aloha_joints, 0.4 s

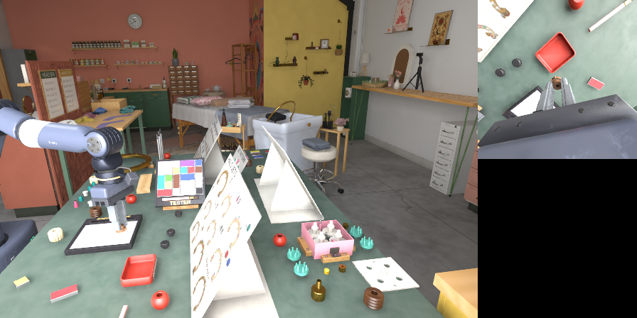R joints 22 47 47 -3 83 0, 606 -233 143, 4 -7 -100, -36 -93 6, 17. Torso joints 411. Base. Camera 846 -967 547, 11 94 -31, 99 -12 -3
[0.384, 0.816, 0.820, -0.055, 1.441, -0.008, 0.15, 0.411, 0.000, 0.000, 0.000]

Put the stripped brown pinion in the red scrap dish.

[0.389, 1.016, 0.614, -0.064, 1.433, -0.003, 0.00, 0.411, 0.000, 0.000, 0.000]
